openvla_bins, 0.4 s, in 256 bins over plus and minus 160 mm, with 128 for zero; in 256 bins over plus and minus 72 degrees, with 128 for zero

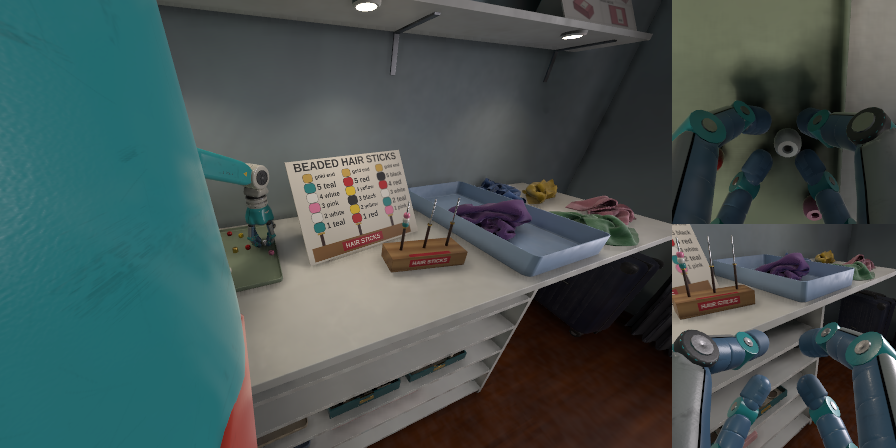R 223 223 133, 44 -42 80, 64 76 5, 30, tips 0 -22 123, 22 0 123, 0 21 123, -22 0 123. L -234 55 726, -1 88 47, 51 -41 76, 27, tips 0 20 123, 20 0 123, 0 -20 123, -20 0 123. Base. Head 58 28. Camera 407, 0 -88 -47

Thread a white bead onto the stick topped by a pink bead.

128 128 128 128 128 128 59 128 128 128 128 128 128 128 128 128 128 128 128 128 128 128 128 128 128 35 128 125 128 123 128 128 128 132 128 131 128 128 128 128 128 128 128
